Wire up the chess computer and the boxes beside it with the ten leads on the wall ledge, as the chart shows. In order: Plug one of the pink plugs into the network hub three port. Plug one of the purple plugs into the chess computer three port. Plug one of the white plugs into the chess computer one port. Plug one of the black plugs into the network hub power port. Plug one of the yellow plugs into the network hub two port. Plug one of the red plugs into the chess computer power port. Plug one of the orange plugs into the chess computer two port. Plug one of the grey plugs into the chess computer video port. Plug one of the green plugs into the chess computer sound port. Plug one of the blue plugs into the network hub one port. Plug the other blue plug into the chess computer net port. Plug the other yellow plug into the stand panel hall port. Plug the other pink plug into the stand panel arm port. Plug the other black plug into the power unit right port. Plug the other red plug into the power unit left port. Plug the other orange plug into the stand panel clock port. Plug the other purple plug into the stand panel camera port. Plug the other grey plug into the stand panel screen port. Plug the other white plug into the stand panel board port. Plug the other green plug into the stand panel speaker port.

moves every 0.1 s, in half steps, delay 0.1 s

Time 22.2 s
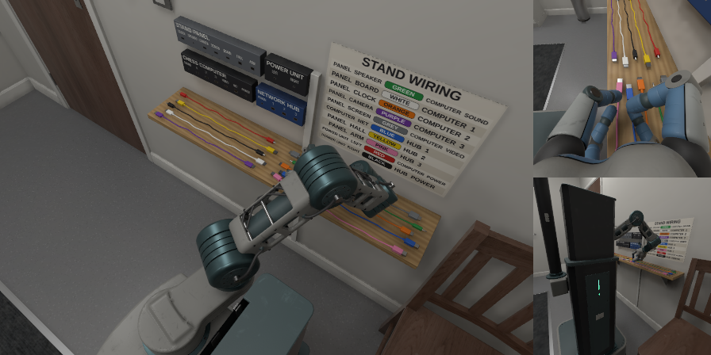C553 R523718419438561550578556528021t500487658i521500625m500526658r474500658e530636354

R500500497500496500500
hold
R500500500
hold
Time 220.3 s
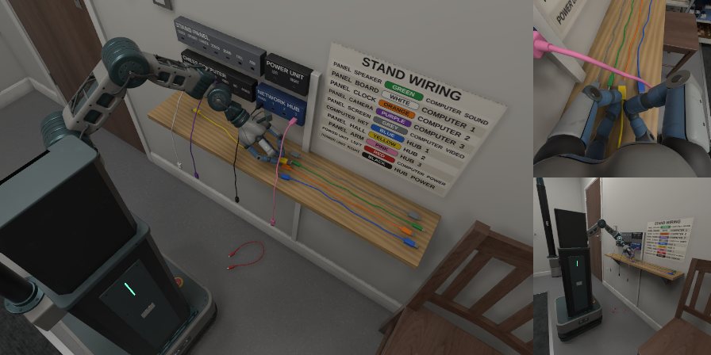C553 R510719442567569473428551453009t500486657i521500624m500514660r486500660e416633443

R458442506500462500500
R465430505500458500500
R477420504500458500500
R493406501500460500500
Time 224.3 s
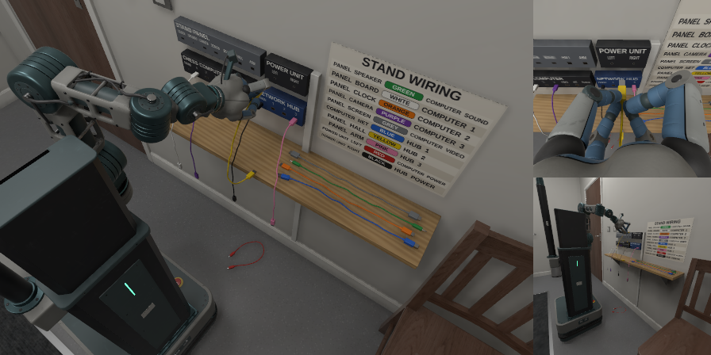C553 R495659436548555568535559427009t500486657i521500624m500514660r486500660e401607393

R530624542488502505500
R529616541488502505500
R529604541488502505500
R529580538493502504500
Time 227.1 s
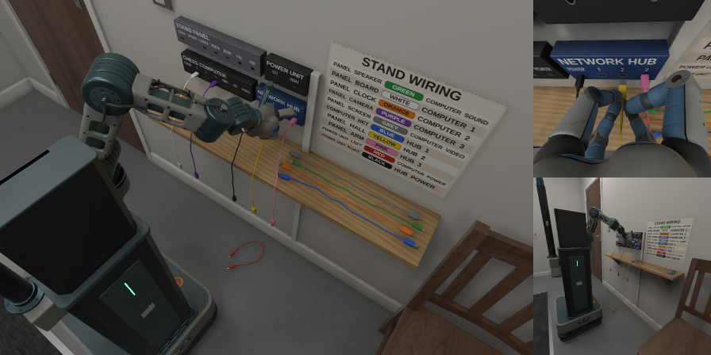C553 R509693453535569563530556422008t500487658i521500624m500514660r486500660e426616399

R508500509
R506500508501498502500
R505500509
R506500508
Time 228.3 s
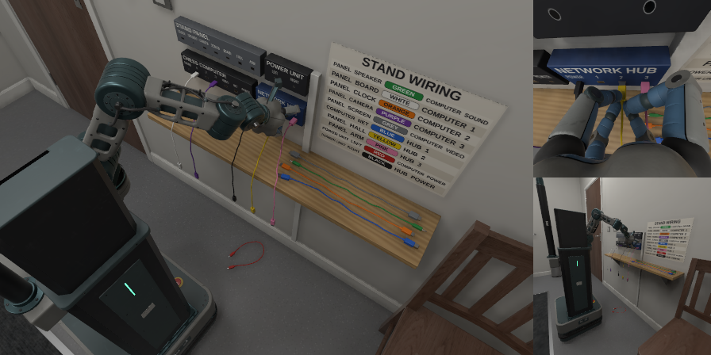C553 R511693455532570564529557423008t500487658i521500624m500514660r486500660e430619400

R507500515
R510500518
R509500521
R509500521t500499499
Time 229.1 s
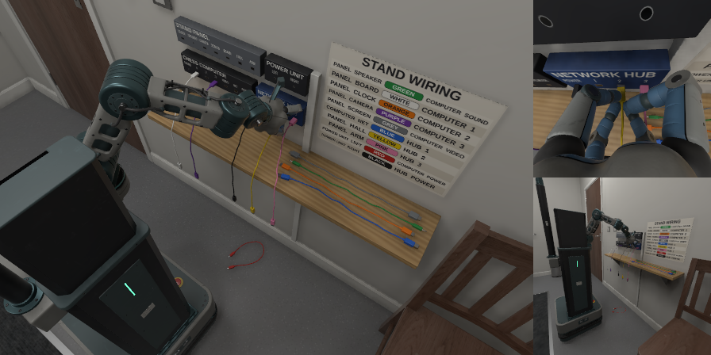C553 R513693456532571563528557422011t500485656i521500624m500515661r485500660e432619400

R501500510t500501501
R498500507
R497500505
R497500505
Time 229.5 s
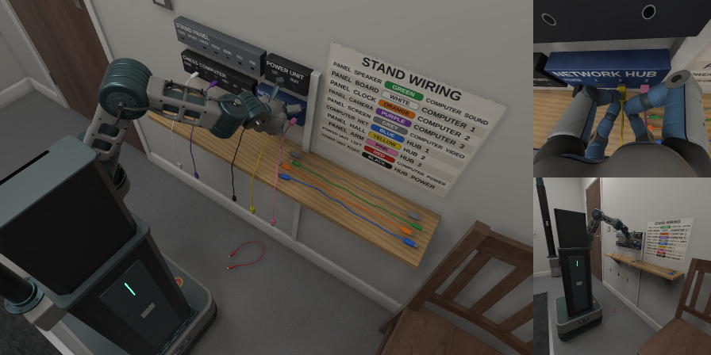C553 R512693456532570564529557423010t500486657i521500624m500515661r485500660e431619400

R498498504
hold
hold
hold
R501500507
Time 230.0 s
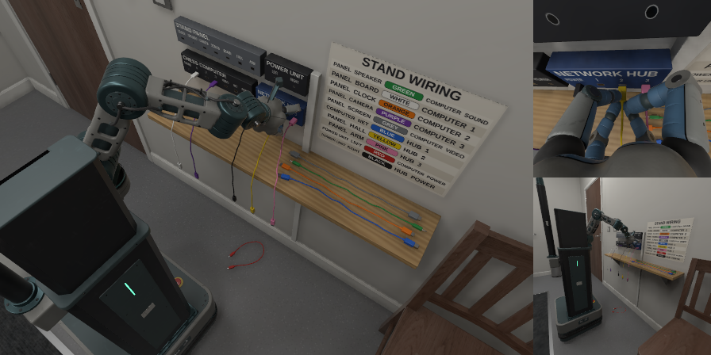C553 R512693456532570564529557423010t500486657i521500624m500515661r485500660e430619400

R502500509
R503500513
R504500517
R505500522
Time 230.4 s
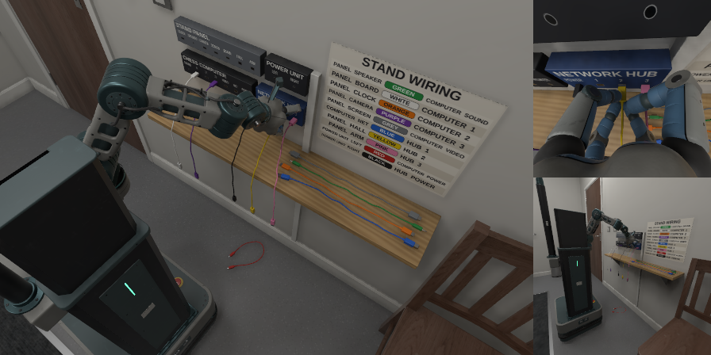C553 R512693456532570564528557423010t500486657i521500624m500515661r485500660e431619400

R506500526
R506502526
R505500522
hold
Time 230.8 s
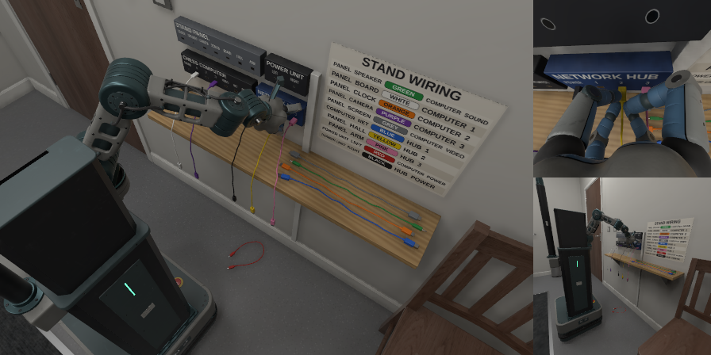C553 R513693457532571563528557422010t500486657i521500624m500515661r485500660e431619401

hold
R503500516
R501500507
R501500502
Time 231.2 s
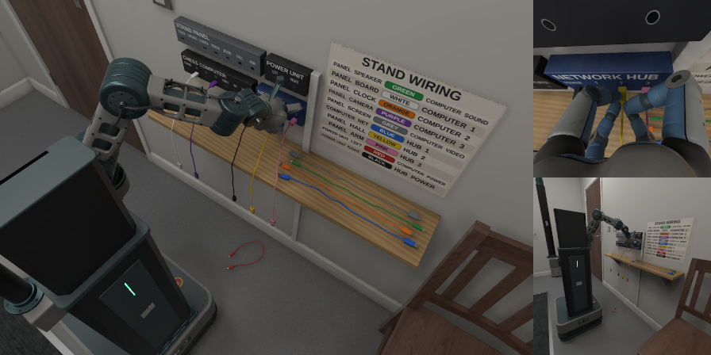C553 R513693457532571563528557422011t500486657i521500624m500515661r485500660e431619401

R499500498
hold
R500500500
R500500500500500500500
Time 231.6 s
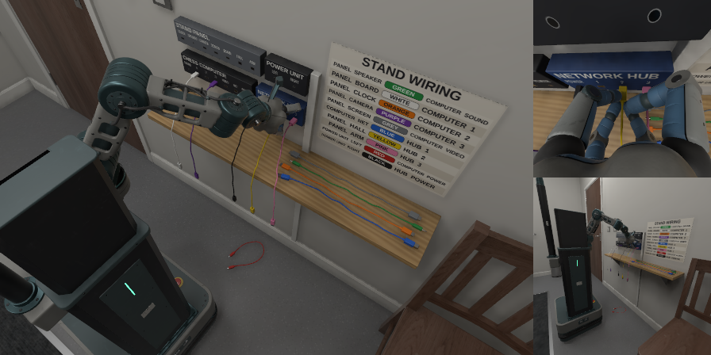C553 R512693457532570564529557423010t500486657i521500624m500515661r486500660e431619401

hold
hold
R499500496
R498500494
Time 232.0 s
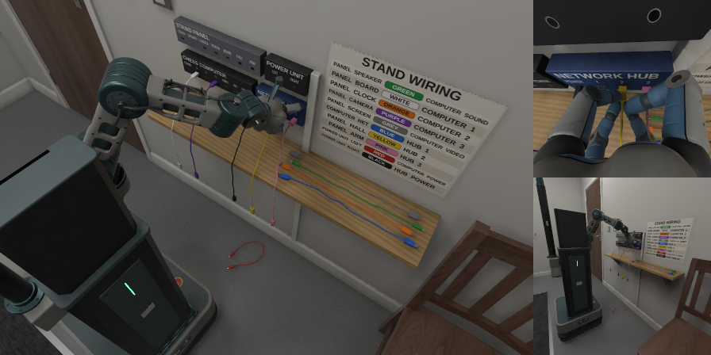C553 R512693457532570564529557423010t500486657i521500624m500515661r486500660e431619401

R496500495
hold
hold
hold
Rm500506500r494500500
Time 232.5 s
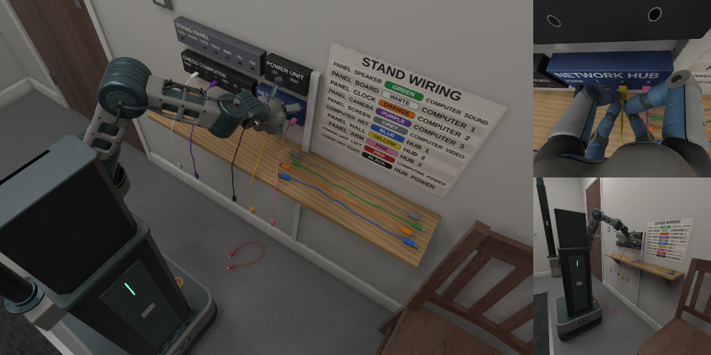C553 R512693457533570564529557423010t500486657i521500624m500515661r486500660e430619400

hold
Rm500506500r494500500
Rm500506500r494500500
Rm500506500r494500500
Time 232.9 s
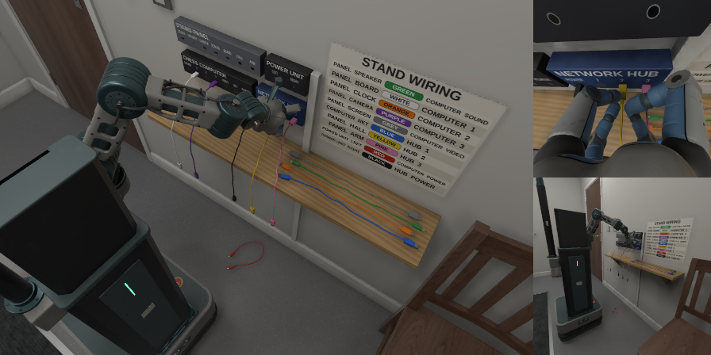C553 R512693456532570564529557423016t500486657i521500624m500521661r481500660e430619400

Rm500506499r494500499
Rm500506499r495500499
Rm500503499r497500499
Rm500500498r499500499
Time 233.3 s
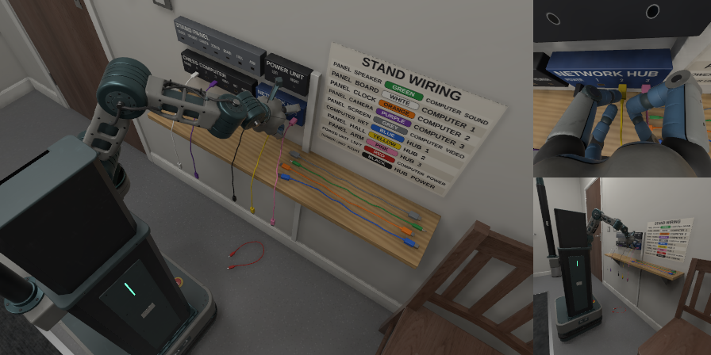C553 R512693456532570564529557423022t500486657i521500624m500527660r475500659e430619400

hold
hold
R496496495
R493492488
R484482474
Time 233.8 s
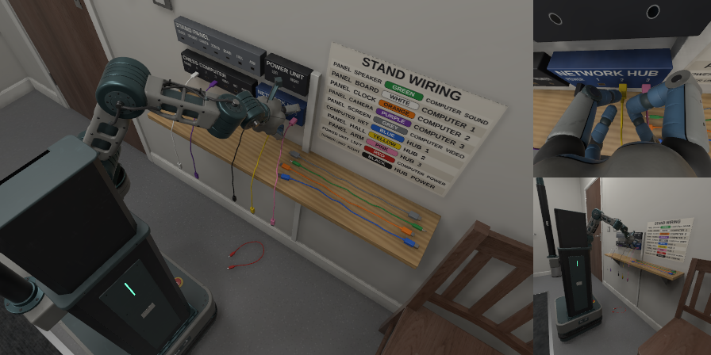C553 R511692455533570564529557423022t500486657i521500624m500527658r474500658e429618400

R475476461498498501500
R469476438494494502500
R469484416487488506500
R474498397478480508500
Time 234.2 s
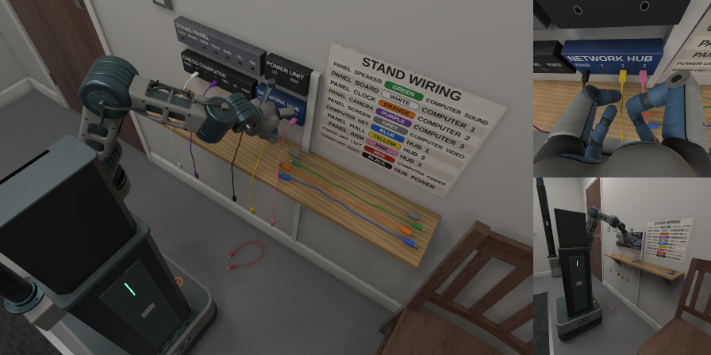C553 R505688443529573562531554422022t500486657i521500624m500527658r474500658e424614394

R479510385471474509500
R484522378465468508500e524506451
R488530377461468506500e527508457
R490532388463470505500
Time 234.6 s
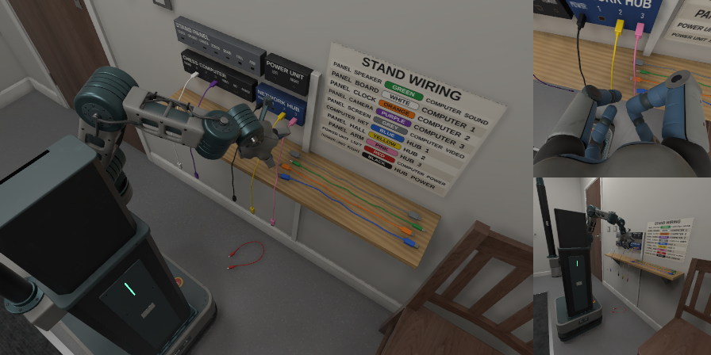C553 R501692417514587547545536419022t500486657i521500624m500527658r474500658e427615385

R489528405467474504500
R492520431474482503500
R496512454484488503500
R498506478
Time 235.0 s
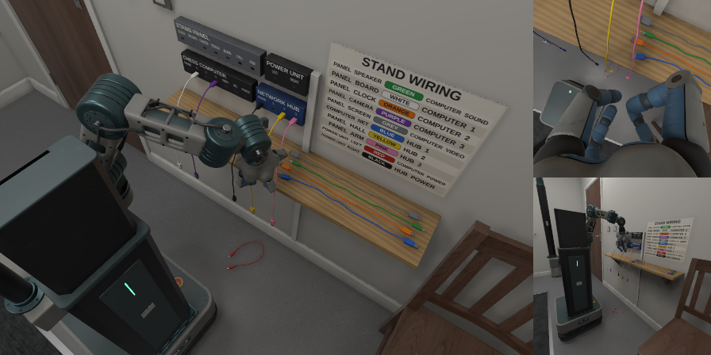C553 R498696401506595532557523421022t500486657i521500624m500527658r474500658e429616383

hold
R500500500497500500500
hold
hold
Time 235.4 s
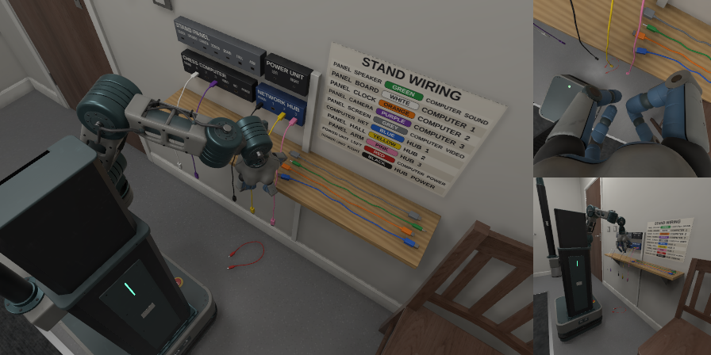C553 R498697400506595531557522421022t500486657i521500624m500527658r474500658e429616383

hold
hold
R498500501 B499500500
R497500503
R494500502 B498500500
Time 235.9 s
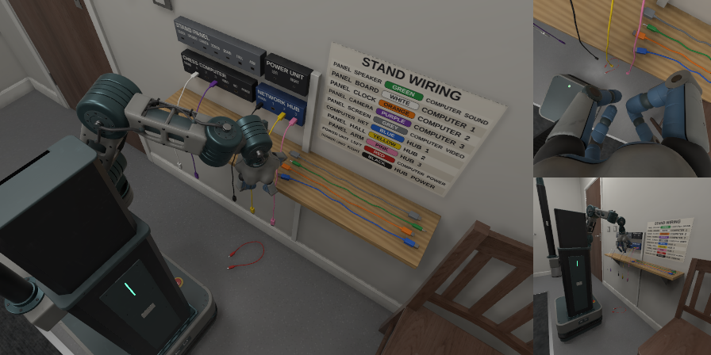C553 R498697400506595530557522421022t500486657i521500624m500527658r474500658e428616383

R493500504 B496500500
R494500505 B495500500
R492500506 B495500500
R489500509 B494500500
